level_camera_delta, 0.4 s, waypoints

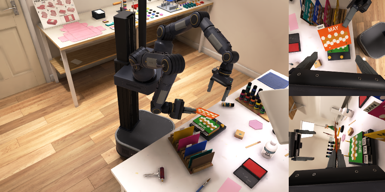R 290 917 964, 99 17 1, -15 92 -36, 3. L 413 829 1011, -21 94 -26, -45 14 88, 110. Base. Camera 1826, 0 64 77, 100 0 0

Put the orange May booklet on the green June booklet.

R530519520526520493497 L500500500500500500500 B500500500
